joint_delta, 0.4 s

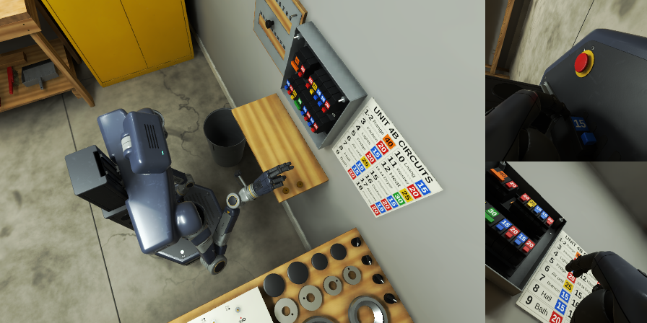R joints 77 26 -96 129 -78 -37 82, 488 -195 1000, 99 -13 -2, 2 2 100, 96, tips 15 -13 123, 23 106 124, 6 107 125, -10 40 66, -22 39 60. L joints 3 -20 -19 51 18 -71 165, 0 89 275, -8 -41 -91, 98 -19 0, 69, tips 15 -6 125, 24 -90 126, 7 -90 125, -10 -41 57, -21 -40 52. Torso joints 366. Base. Camera 141 -443 1989, 20 34 -92, 90 -44 3

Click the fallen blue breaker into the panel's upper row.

Rt500500500i500500500m500500500r500500500l500500500 L489466535583482449499486t502468495i499516500m500517498r499498498l500499498 B500500500
